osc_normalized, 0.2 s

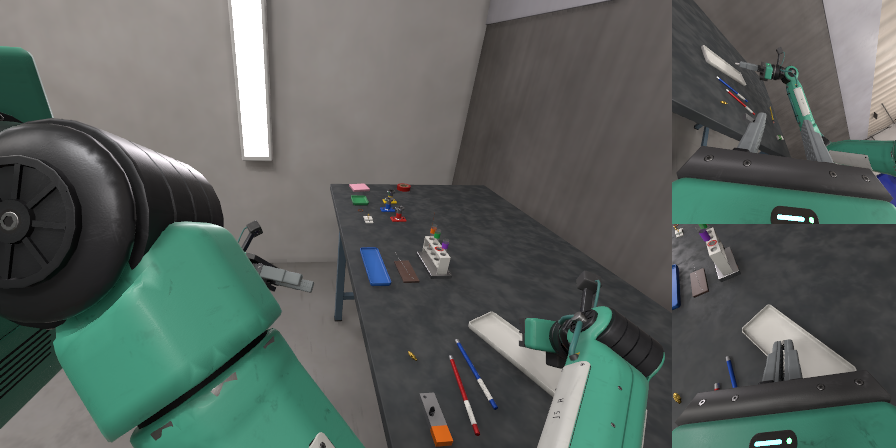R 382 -756 74, 74 -6 -67, -9 -100 -1, 4. L 360 -317 161, -27 -96 6, -65 24 72, 49. Camera -98 -409 517, 89 7 -45, 10 -99 5

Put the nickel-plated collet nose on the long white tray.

[0.044, -0.017, -0.098, 0.000, 0.000, 0.000, 1.00, 0.000, 0.000, 0.000, 0.000, 0.000, 0.000, 0.10]
